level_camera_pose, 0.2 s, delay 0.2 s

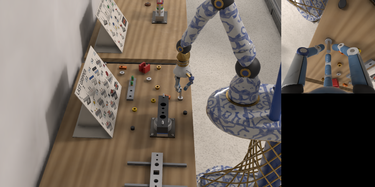R 192 1214 1672, -1 100 1, -100 -1 7, 25, tips 0 -20 147, 18 11 146, -18 11 146. Base. Camera 2142, -1 60 80, 100 2 0
R548803668499600501400499507025t500500500i500500500m500500500 B500500500

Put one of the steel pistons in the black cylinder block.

R548808668499600501400499507011t500508500i494496500m506496500
